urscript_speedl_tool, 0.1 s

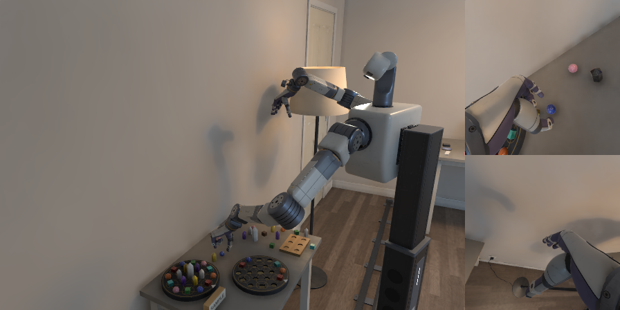R 251 314 1724, 0 100 0, -66 0 75, 96, tips 15 -12 123, 21 106 124, 4 106 125, -13 107 122, -28 104 102. L -68 840 1294, 0 100 0, 92 0 -40, 31, tips 15 -15 124, 15 -79 125, 6 -43 74, -10 -40 66, -21 -39 60. Camera 886, -1 30 95, 100 2 0

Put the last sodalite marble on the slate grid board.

speedl(in_tool([0.000, 0.000, 0.000, 0.00, 0.00, 0.00]), a=5) # right
rq_move(0) # right
set_thumb([0.000, 0.000, 0.000]) # right
set_index([0.000, 0.000, 0.000]) # right
set_middle([0.000, 0.000, 0.000]) # right
set_ring([0.000, 0.000, 0.000]) # right
set_little([0.000, 0.000, 0.000]) # right
speedl(in_tool([0.000, -0.001, 0.056, 0.00, 0.00, 0.00]), a=5) # left
rq_move(219) # left
set_thumb([0.000, 0.000, 0.000]) # left
set_index([0.003, 0.015, 0.000]) # left
set_middle([0.000, 0.000, 0.000]) # left
set_ring([0.000, 0.000, 0.000]) # left
set_little([0.000, 0.000, 0.000]) # left
